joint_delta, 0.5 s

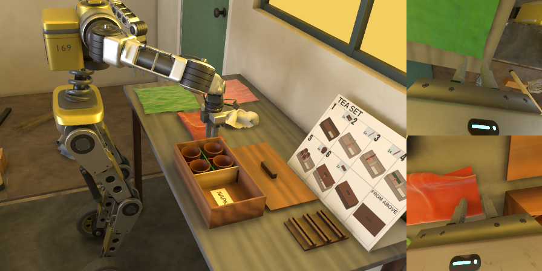R joints 83 45 -115 101 -101 62 52, 413 -215 27, -1 0 -100, 12 -99 0, 36. L joints 88 83 -120 141 63 -71 -25, 241 284 86, 0 0 -100, -100 -4 0, 32. Torso joints 437. Base. Camera -58 -1337 803, 31 79 -53, 94 -32 7

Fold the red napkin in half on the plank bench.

R480493495487481481506500 L500499500500500500500500 B500500500
